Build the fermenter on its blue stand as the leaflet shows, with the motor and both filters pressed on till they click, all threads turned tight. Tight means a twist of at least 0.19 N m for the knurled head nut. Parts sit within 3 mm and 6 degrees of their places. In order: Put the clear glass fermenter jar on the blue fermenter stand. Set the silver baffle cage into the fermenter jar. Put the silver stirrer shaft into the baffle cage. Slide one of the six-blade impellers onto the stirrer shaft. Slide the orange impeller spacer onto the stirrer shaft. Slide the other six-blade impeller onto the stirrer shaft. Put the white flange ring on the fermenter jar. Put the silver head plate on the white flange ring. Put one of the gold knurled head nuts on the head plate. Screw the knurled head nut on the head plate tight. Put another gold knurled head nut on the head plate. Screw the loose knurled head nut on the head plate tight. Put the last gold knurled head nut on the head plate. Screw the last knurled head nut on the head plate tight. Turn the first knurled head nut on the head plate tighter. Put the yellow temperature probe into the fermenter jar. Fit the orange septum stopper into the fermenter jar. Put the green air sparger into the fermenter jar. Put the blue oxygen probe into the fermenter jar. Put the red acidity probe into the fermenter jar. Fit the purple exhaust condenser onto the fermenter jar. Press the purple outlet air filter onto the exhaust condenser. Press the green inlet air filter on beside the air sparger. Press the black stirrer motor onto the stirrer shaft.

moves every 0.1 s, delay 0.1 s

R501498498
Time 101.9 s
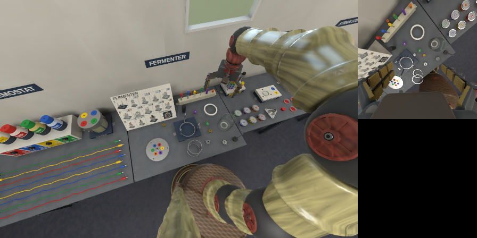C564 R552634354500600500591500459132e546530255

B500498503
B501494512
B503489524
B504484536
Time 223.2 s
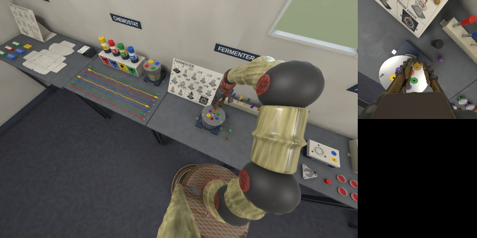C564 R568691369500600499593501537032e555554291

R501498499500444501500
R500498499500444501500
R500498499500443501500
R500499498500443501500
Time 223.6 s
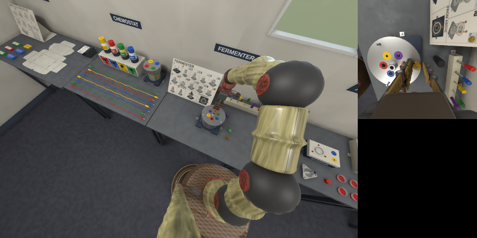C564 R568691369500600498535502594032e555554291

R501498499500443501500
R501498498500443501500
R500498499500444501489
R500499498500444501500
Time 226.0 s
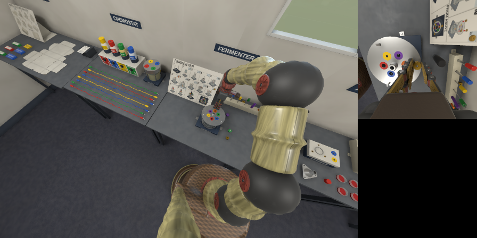C564 R568691369500600498554501584024e555554291

R500498500500553499500
R500498500500553499500
R500498500501553499500
R500498500501553499500
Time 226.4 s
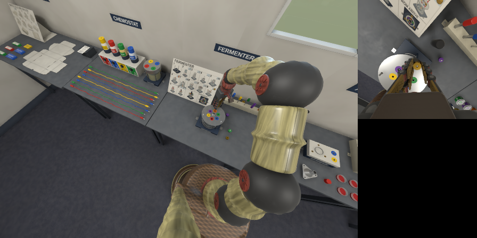C564 R568691369500600498598500521024e555554292

R500498500501553499500
R500498500501553499500
R501498500501553499500
R501498500501553499500
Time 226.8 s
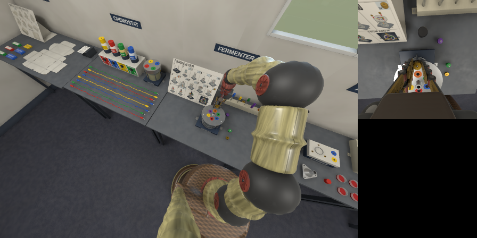C564 R568692369500600498584499446024e555554292

R501498500500553498500
R501498500500553498500
R501498500500553499500
R501498500501553499500
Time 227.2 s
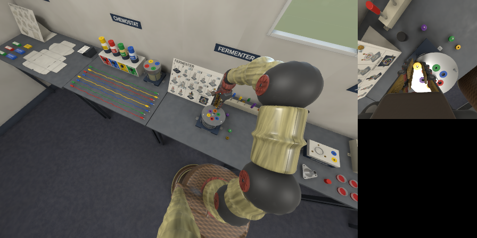C564 R568692369500600498522498403024e555554292

R501498500501553498500
R501498500500553498500
R501498500500553499500
R502498499501553499500
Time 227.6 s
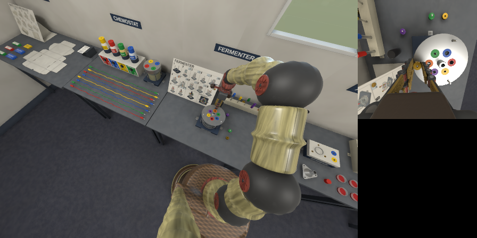C564 R568692369500600498439499421024e555554292

R502498499501553499510
R501498499500553498508
R501498499500545498500
R501498499501508499500
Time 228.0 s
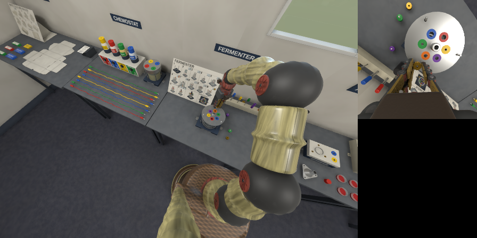C564 R568692369500600498403500476024e555554291

R501497498501468501500
R500498498500447501500
R500498499500443501500
R500499499500443501500
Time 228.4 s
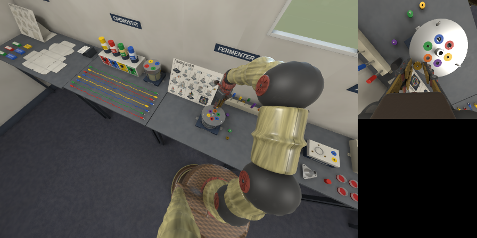C564 R568691369500600499423499436032e555554291

R501498498500443501500
R501498498500443501500
R501498499500444501500
R501499499500444501500
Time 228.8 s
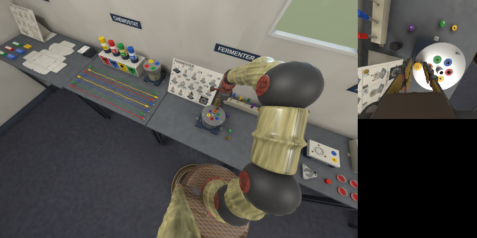C564 R568691369500600499496499400032e555554291

R500499499500443501500
R500498498500443501500
R500498498500443501500
R501498498500444501500
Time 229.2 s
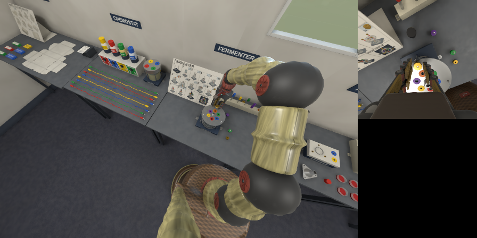C564 R568692369500600499579499438032e555554291

R501498499500444501500
R501498499500443501500
R500498499500443501500
R500499499500443501500
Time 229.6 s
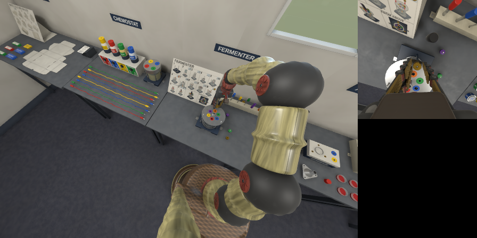C564 R568691369500600499600500506032e555554291

R500499499500443501500
R501498498500444501500
R501498498500444501500
R501498498500443501500
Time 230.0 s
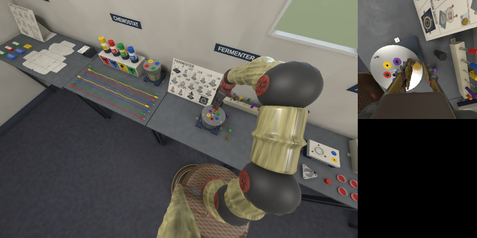C564 R568691369500600498554501584032e555554291

R500498499500443501500
R500498499500443501500
R500499499500443501500
R501499498500444501500
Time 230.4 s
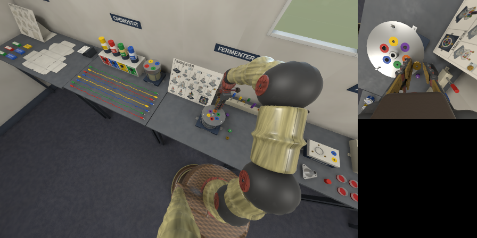C564 R568691369500600498484502599032e555554291

R501498498500444501488
R501498498500443501500
R500498499500447501500
R500498499500467501500
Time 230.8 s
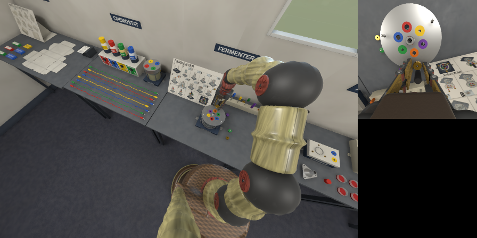C564 R568692369501600498412501547032e555554291

R500498499500487501500
hold
hold
hold
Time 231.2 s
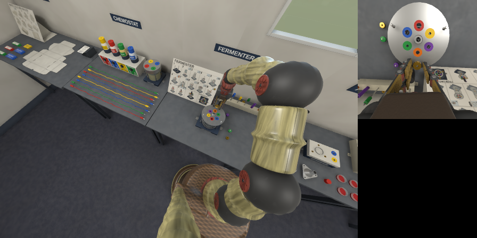C564 R568691369500600498407501536032e555554291

hold
hold
hold
R501498498501500500495
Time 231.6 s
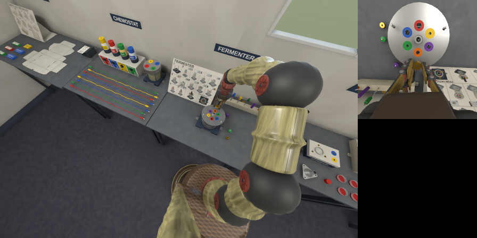C564 R568692369500600498407501536024e555554291

R501498498501512500500
R501498499500533499500
R500498499500548499500
R500498499500552499500
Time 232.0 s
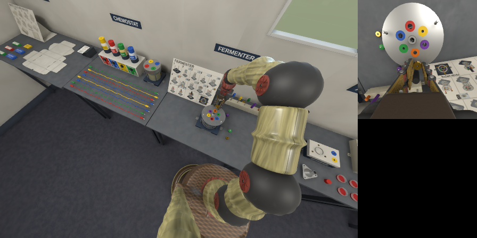C564 R568691369500600498423501563024e555554291

R500498499500553499500
R500499499500553499500
R500499499500553499500
R500498499500553499500
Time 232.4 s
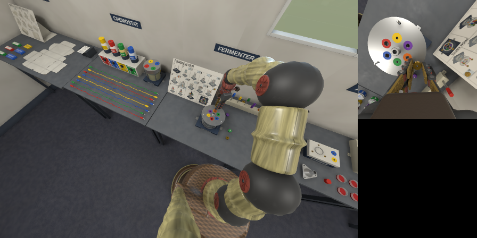C564 R568692369500600499489501599024e555554291

R500499499500553499500
R500499499500553499500
R500499500500553499500
R500499500500553499500
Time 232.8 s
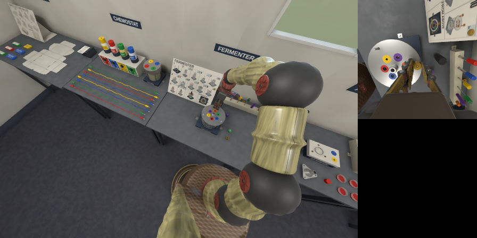C564 R568692369500600498563501578024e555554292

R500499500501553499500
R500499500501553499500
R500498500501553499500
R500498500501553499500
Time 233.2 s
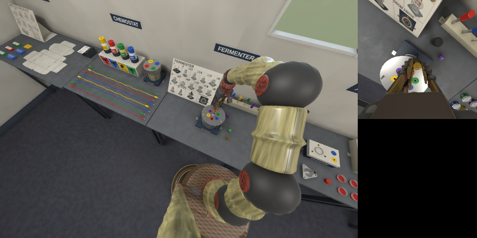C564 R568692369500600498599500511024e555554292

R501498500501553499500
R501498500501553499500
R501498500501553498500
R501498500501553498500
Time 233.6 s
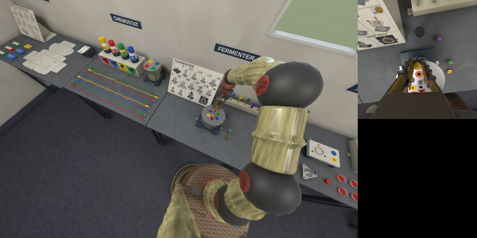C564 R568692369499600498579499438024e555554292

R501498500501553499500
R501498500501553499500
R501498500500553499500
R501498500500553499500
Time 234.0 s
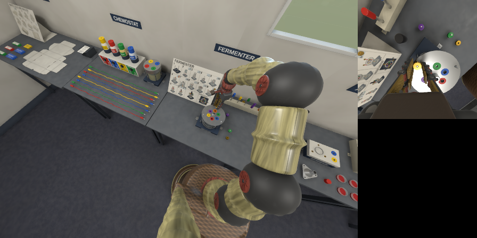C564 R568692369500600499512499401024e555554291

R501498500501553498500
R501498499500553498500
R501498499500553498500
R501498499501553499500
